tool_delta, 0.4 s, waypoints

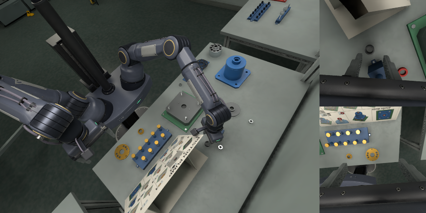R -323 513 165, 0 100 0, -66 0 -75, 110. L 87 761 261, -10 99 -2, -27 -1 96, 45. Base. Camera 1649, -17 84 51, 98 19 0

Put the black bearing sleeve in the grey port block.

R500500500 L497492523500500509500 B500500500
